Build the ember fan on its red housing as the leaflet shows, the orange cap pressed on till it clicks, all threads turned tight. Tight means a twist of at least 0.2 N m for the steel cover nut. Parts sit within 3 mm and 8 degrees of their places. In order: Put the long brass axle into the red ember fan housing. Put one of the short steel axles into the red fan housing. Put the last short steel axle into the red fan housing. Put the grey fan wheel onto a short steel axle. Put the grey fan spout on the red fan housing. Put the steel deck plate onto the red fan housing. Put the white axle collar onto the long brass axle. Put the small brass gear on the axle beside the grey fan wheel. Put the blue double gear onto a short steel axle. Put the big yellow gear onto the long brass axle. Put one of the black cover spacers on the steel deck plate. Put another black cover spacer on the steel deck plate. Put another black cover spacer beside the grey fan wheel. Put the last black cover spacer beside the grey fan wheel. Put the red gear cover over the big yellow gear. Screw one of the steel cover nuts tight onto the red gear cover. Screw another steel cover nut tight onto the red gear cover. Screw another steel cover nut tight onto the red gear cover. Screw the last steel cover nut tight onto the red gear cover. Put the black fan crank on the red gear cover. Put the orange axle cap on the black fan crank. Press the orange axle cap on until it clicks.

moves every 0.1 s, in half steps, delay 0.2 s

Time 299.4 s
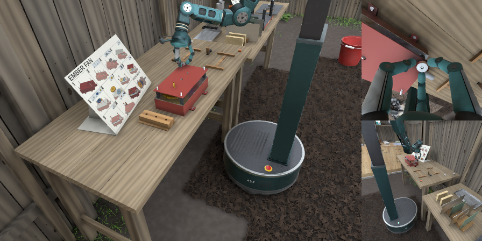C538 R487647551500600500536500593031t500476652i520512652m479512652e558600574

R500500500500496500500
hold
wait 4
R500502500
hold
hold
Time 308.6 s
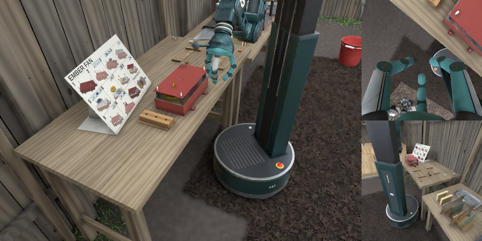C538 R521621461492599488532514594041t500471653i525514653m475515653e559606530

R504498504
B503500496
R505496507 B503500484
B507500474
R494502499 B511500463
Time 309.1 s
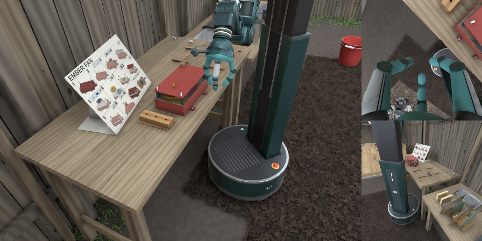C538 R519620457492599488529514595041t500471653i525514653m475515653e554606526

B514500453
R492502500 B517499443
B519499435
B521499430
B522499425
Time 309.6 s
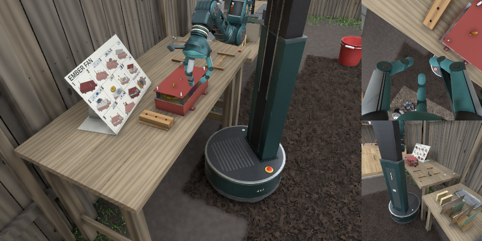C538 R493621468490599489546514588041t500471653i525514653m475515653e541606531

R498500500500502500500 B523498420
B524498417
B524498417
R501500502 B524498419
B523498421
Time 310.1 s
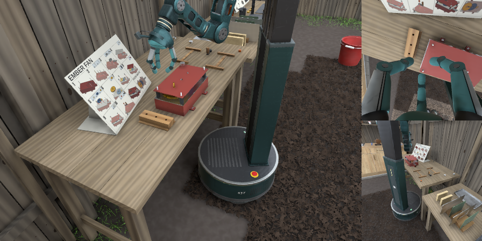C538 R459621496487599493569514571041t500471653i525514653m475515653e523606542

B522498426
B520498432
B518499439
R502500499 B516499447
B513499456
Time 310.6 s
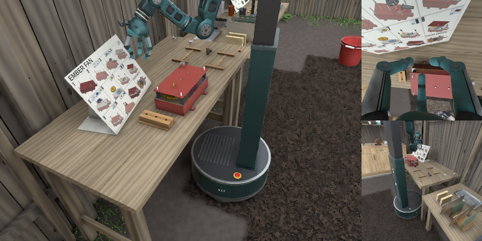C538 R437621530486599496586514550041t500471653i525514653m475515653e511606557

B510499466
R503498497 B507499477
B504500488
R502500496
hold
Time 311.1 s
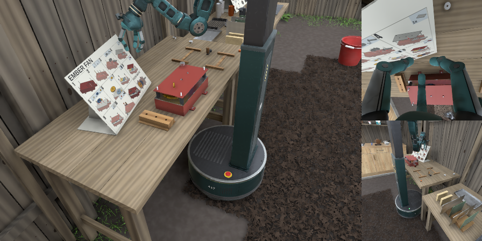C538 R430621545485599498591514540041t500471653i525514653m475515653e506606564

hold
hold
hold
R501504510500502497500
R503508521
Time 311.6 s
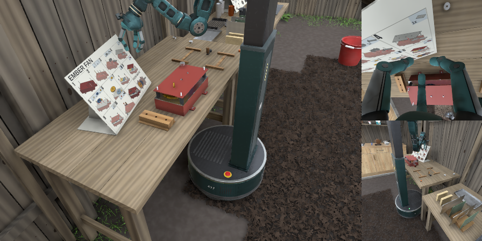C538 R430621545485599498591514540041t500471653i525514653m475515653e506606564

R507512540499506496500
R512518557499508493500
R516524576499510493500
R515530590499514493500
R506538595499516493500
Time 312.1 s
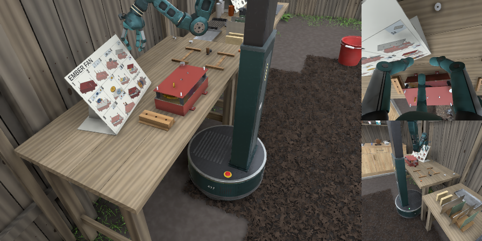C538 R433625557490599498593510534041t500471653i525514653m475515653e509607568

R494550590500514494500
R472562573500514494500
R450570555502512493500
R435574542503510494500
R429576533503510494500
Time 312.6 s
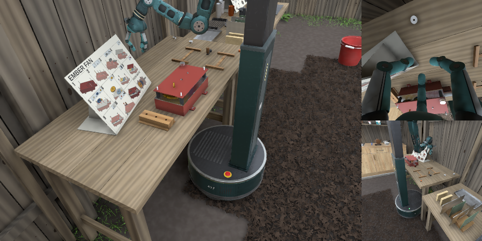C538 R429639578496600498597504522041t500471653i525514653m475515653e508606574

R431574529502510496500
R433570527501508499500
R441560525503508500500
R453548520501506501500
R467534512501504501500
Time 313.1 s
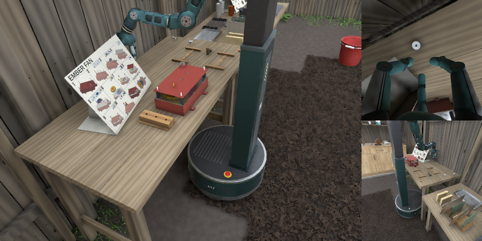C538 R411658586501600499599499514041t500471653i525514653m475515653e493600577

R479520506
R489508502501502501500
R497502500
hold
hold
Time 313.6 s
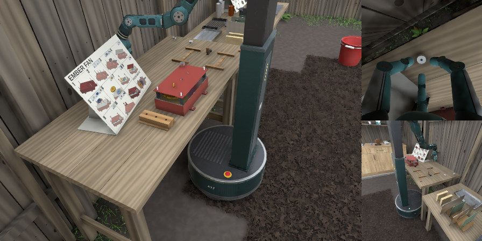C538 R406663588500600500599500511041t500471653i525514653m475515653e488596578

R500500500
hold
R500506500
R500514500
R499526499500498500500
R499538499
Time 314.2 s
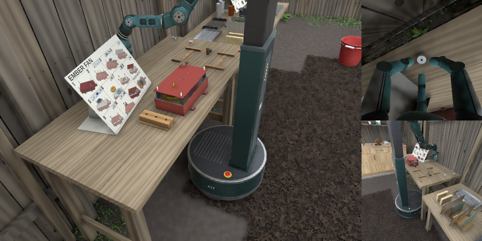C538 R406664588500600500599500511041t500471653i525514653m475515653e488596578

R499540499
R500530500
R500518500
hold
hold
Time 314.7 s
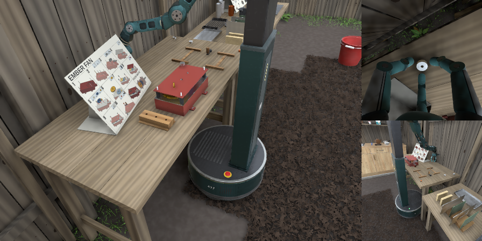C538 R406673588500600500599500512041t500471653i525514653m475515653e485595579

R500500500
hold
hold
Rt500506500i495497500m504497500
hold
Rt500506500i495497500m504497500
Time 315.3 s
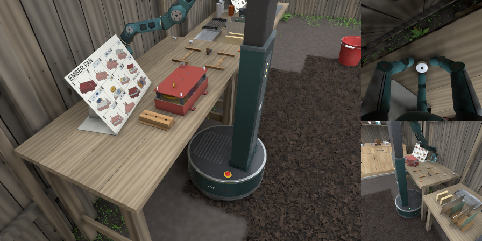C538 R406673588500600500599500512041t500471653i525514653m475515653e485595579

Rt500506500i495497500m505497500
Rt500506500i495497500
Rt500506500i495497500m505497500
Rt500506500i497498500m505497500
Rt500502499i498499499m501499499
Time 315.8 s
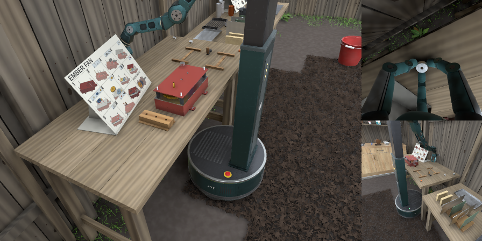C538 R406673588500600500599500512024t500481653i517510653m482511653e485595579

Rt500505497i493496496m505497497
Rt500508496i489494494m509495495
Rt500510495i487493493m512493494
Ri488493494
hold
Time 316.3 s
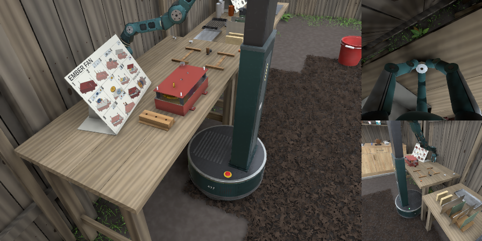C538 R406673588500600500599500512020t500483653i516509652m483510652e485595579

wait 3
R499498499
hold
hold
R500500500
hold
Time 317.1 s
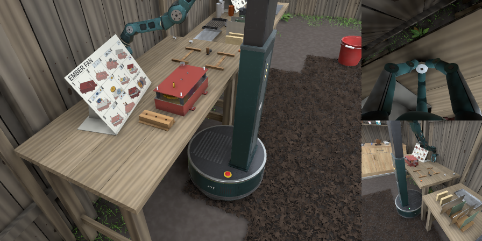C538 R406673588500600500599500512020t500483652i516509652m483510652e485595578

R500498500
R500490500
R500478500
R506458500500496500500
R517442498500492500500
R539442491501480499500
R560450485503470497500
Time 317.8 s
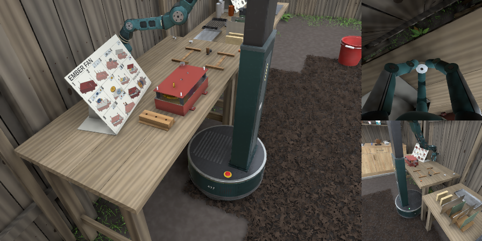C538 R407665587500600500599500515020t500483652i516509652m483510652e489597578

R571460480501464499500
R573466476501462499500
R572472471500462500500
R568472467499462499500
R568472461497462500500
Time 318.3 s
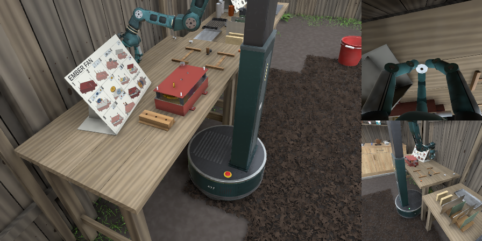C538 R425654582499600502590500545020t500483652i516509652m483510652e505605575

R565472456497462500500
R563474447497462500500
R557474438496462498500
R550476434496462498500
R545478431499462499500
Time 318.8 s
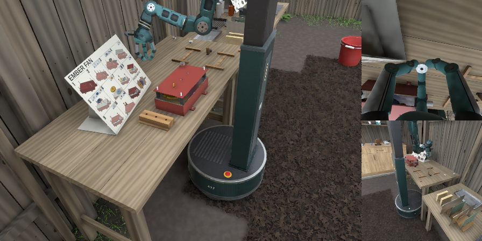C538 R442646569498600500569501572020t500483652i516509652m483510652e517609572

R541482426500462497500
R538482424500462497500
R537484422500462497500
R537484422499462499500
R537484422499462499500
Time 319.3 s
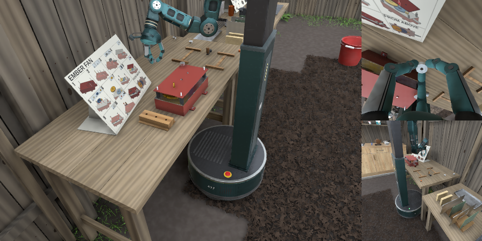C538 R453641550500600500540500592020t500483652i516509652m483510652e521609569

R537486419500464500500
R538484418500464500500
R541484415499462499500
R543484417499462499500
R543484417499462499500
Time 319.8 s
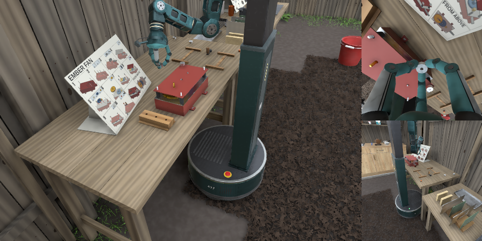C538 R463637528500600500506500600020t500483652i516509652m483510652e520609565

R541482418499462499500
R538482421496464498500
R534482425497464500500
R534484428499462499500
R534484430499462499500
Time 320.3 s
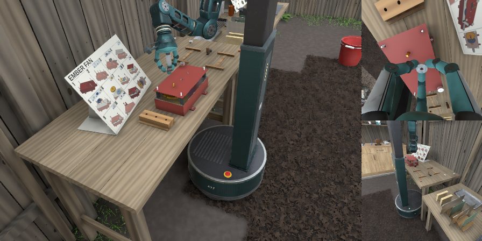C538 R474633506500600499472500596020t500483652i516509652m483510652e516607557

R532486432500462500500
R532490435500464500500
R530496439500466500500
R524514453500472500500
R518530467500478500500
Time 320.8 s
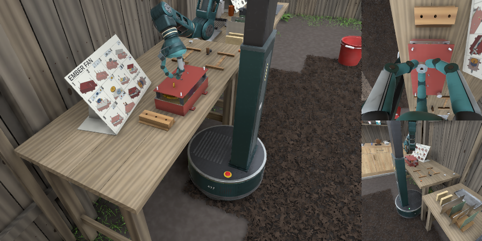C538 R482630489500600500441500581020t500483652i516509652m483510652e511604545

R509534483
R504526496
R501516501
R499504501497500500500
R499500501
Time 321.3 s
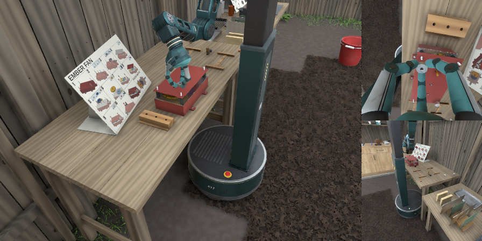C538 R485637484500600500434500575020t500483652i516509652m483510652e513604544

hold
hold
R500504500i489494495
R500508500
R500512500
R501512499
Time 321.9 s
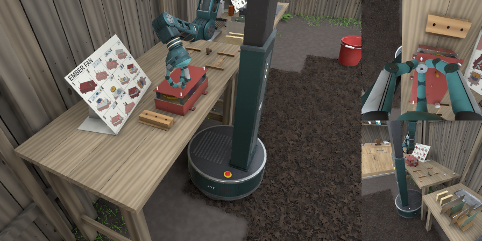C538 R485638484500600499434500575020t500483652i516509652m483510652e513604545

R503512500
R501510501
R500510500
R500510500
R500512500
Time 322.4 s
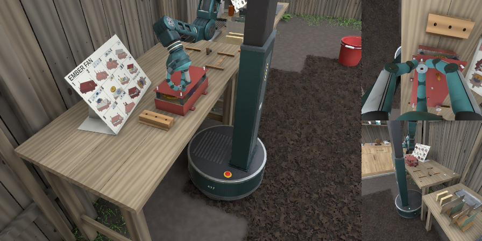C538 R485641484500600500434500575020t500483652i516509652m483510652e514604545

R501512501
R500512500
R500510500
R500510500
R500512500
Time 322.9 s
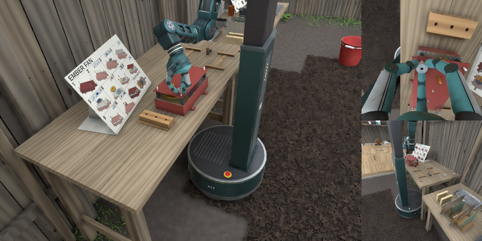C538 R485644484500600500434500575020t500483652i516509652m483510652e514605546

R500512500
R500510500
R500510500
R500508500
R500498500
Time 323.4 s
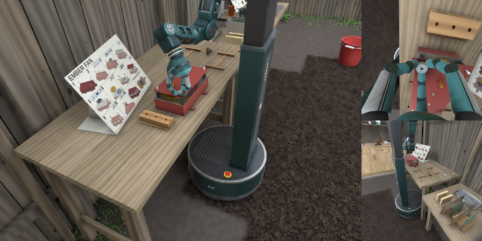C538 R485647484500600500434500575020t500483652i516509652m483510652e515605547

hold
hold
R500500500
hold
hold
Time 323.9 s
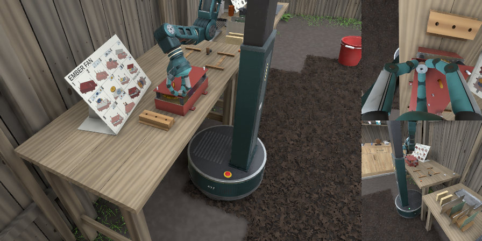C538 R485647484500600500434500575020t500483652i516509653m483510652e515605547

Rt500506497i492495496m508495496
Rt500502499i498499499m502499499
Rt500499500i501500500m499500500
Rt500499500i501501500m499501500
Rt500498500i502501500m499501500
Rt500498500i502501500m498501500
Rt500497500i503502500m497502500
hold
Rt500497500m499500500
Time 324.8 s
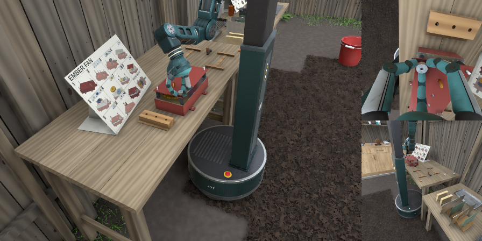C538 R485647484500600499434501575026t500480653i519511653m481511652e515605547

hold
R504500496
R521502478501500499500
R531504477
R513502526
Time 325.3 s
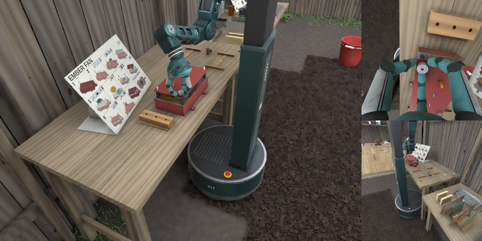C538 R487647482501600500434501575031t500476653i521512653m479512652e515605546

R484500565
R452502534
R446500474i495497498
R498498448
R552502465t500506498i499500500
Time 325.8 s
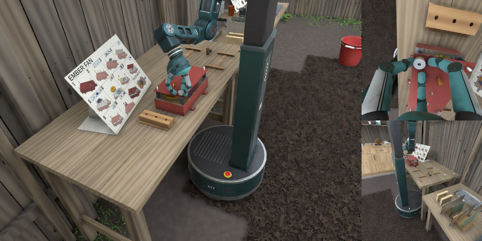C538 R482647485501600500433501575035t500471654i521512653m479512652e513604546

R546502523t500502499
R502498564m505497499
R456500532m502499499
R447500473t500499500i495497498m501500500
R495498445i499499499
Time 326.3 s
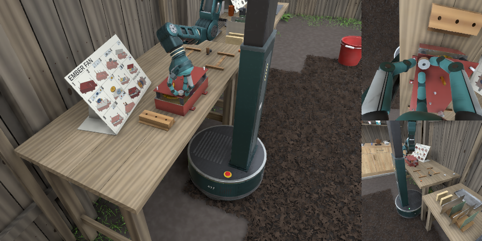C538 R485647488501600500433501574033t500475653i522512653m479512653e515606549

R549502462t500505499
R545502521
R503500565m505497498
R458498534m502499499
R447500473
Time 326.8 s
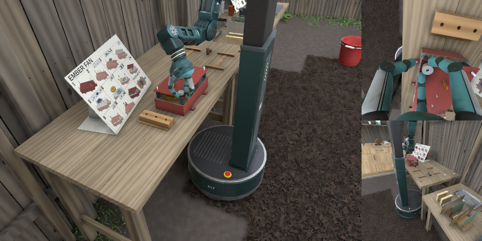C538 R487647487500600500433500575034t500476652i524514653m479512653e517606549

R494500443
R549502462
R545500521
R505498564
R458498531
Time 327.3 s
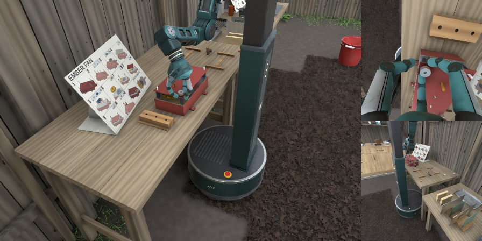C538 R488648483501600500433500575033t500476653i522513653m478513653e516605547

R447500473i495497499
R495500445i498499500
R549502462
R545500521
R503498565
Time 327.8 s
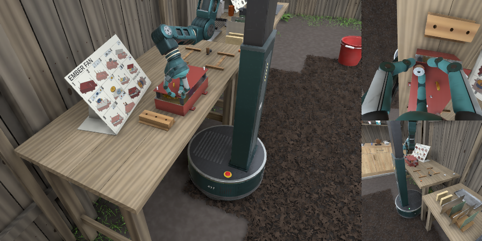C538 R486648481501600501433500575034t500476653i520512653m475514654e514604545

R458500534
R447500473
R494498443
R549502462
R545502521
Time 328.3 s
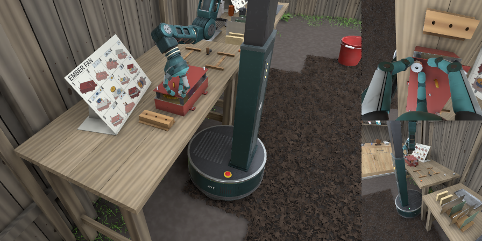C538 R483647483501600500433500575033t500475653i520512653m477513653e512604544

R505498564
R459498532i499499499
R446500474
R494500443
R549502462
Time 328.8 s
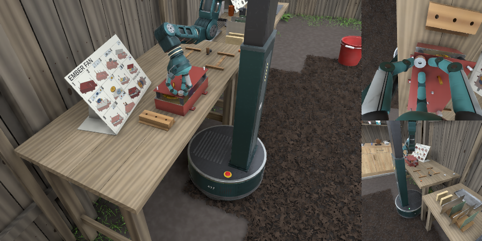C538 R483647486501600500433501575034t500471654i521512652m479512652e513604546

R546502523
R505498564
R458498531
R446500471
R495500445
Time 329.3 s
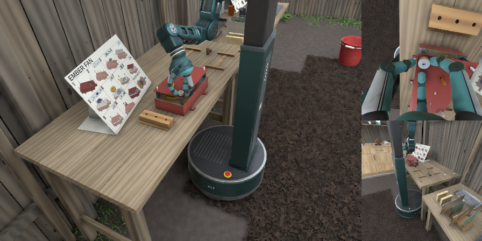C538 R485647488501600500433501575033t500475653i522513653m479512652e515606549

R549502462
R546500523
R512498571
R498500565
R499500531i495497499
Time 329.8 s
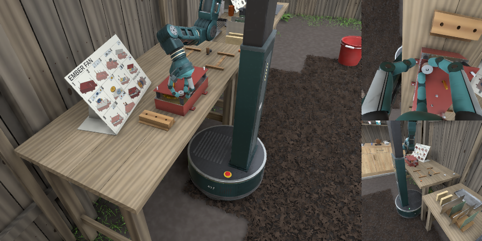C538 R488647487500600500433500575035t500476653i525514654m479512652e517606550

hold
hold
hold
hold
R503500503
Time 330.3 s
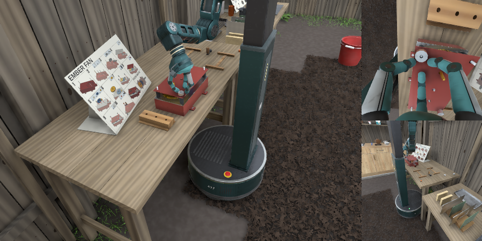C538 R487647491501600500434500575031t500476653i520512653m480512652e518607552

R503500503
hold
hold
hold
R495500494
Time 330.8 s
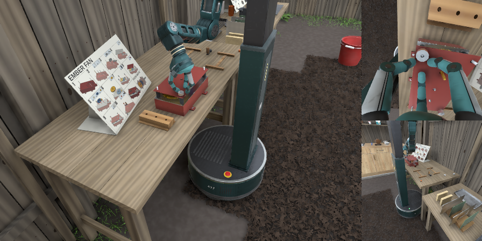C538 R488647491501600500434500575031t500476653i520512653m480512652e518607552

R466498469
R445500444
R491500440
R549500462
R552500520
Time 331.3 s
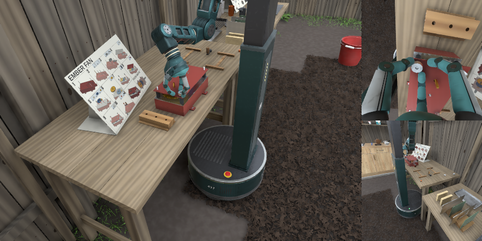C538 R483647482501600501434500575034t500475653i520512653m476514653e512604544

R509498565m506496498
R460500537m502499500
R444502475
R491500446
R549502462
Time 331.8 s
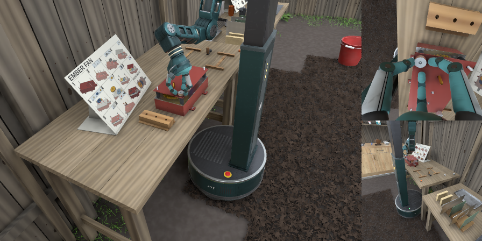C538 R483647485501600500433501575034t500472654i521512653m480512653e513604546

R550500519
R510500564m506497498
R462500535m502499499
R444500478i495497498
R489500447
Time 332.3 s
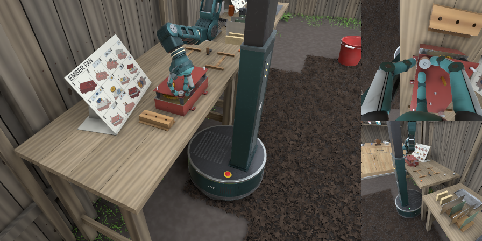C538 R486647488501600500433500575032t500476653i522513653m480512652e516606549

R548502461
R552502517
R510498564
R463500537
R444502478
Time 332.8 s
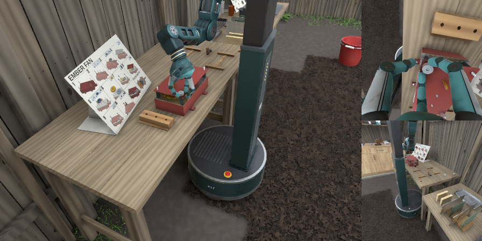C538 R487647486500600500433500575035t500476653i526515654m479512653e517606549

R489500447
R547500459
R550500516
R510498564
R463500537
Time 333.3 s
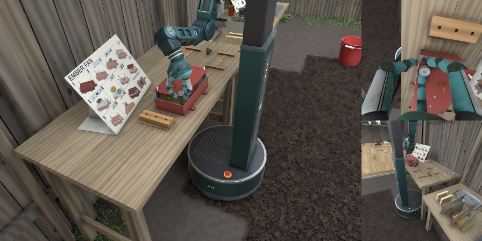C538 R488647482501600500433500575033t500476653i521512653m478513653e516605546

R444502478
R491500446
R545500458
R550502516
R510498564
